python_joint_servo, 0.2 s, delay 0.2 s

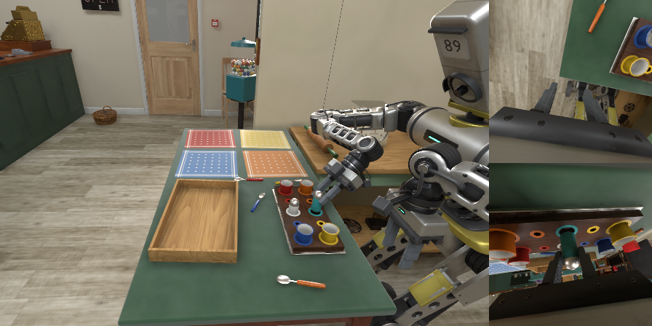R joints 75 29 -89 132 -148 92 -94, 407 -25 79, 68 18 -71, -26 97 0, 29. L joints 90 66 -76 124 99 -102 59, 348 255 140, 0 0 -100, 0 -100 0, 50. Torso joints 286. Base. Camera 713 629 543, -9 -88 -46, -100 8 4
right.servo_j([1.313, 0.500, -1.551, 2.309, -2.587, 1.600, -1.648])
right.gripper.move(0.029)
left.servo_j([1.575, 1.155, -1.319, 2.171, 1.724, -1.780, 1.028])
left.gripper.move(0.050)
torso.move(0.286)
base.move(0.000, 0.000, 0.000)

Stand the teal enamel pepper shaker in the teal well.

right.servo_j([1.307, 0.501, -1.558, 2.306, -2.597, 1.594, -1.647])
right.gripper.move(0.024)
